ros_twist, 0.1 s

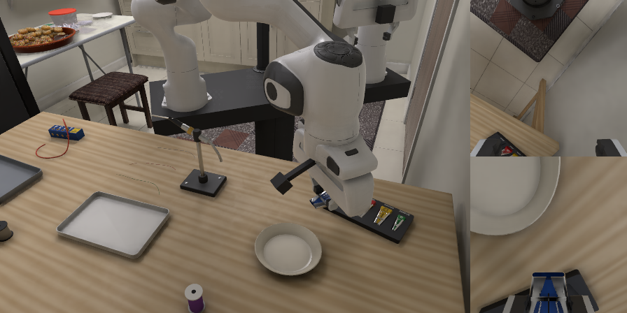R 774 -163 67, -2 4 -100, -99 -13 1, 34. L 448 94 250, 0 0 -100, 0 100 0, 80. Camera 1223 -423 514, -80 16 -57, 23 97 -5

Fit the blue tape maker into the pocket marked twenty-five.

right_twist: {linear: {x: -0.087, y: 0.154, z: -0.024}, angular: {x: 0.10, y: -0.02, z: 1.30}}
right_gripper: {position: 0.028}
left_twist: {linear: {x: 0.000, y: 0.001, z: 0.000}, angular: {x: 0.00, y: 0.00, z: 0.00}}
left_gripper: {position: 0.080}
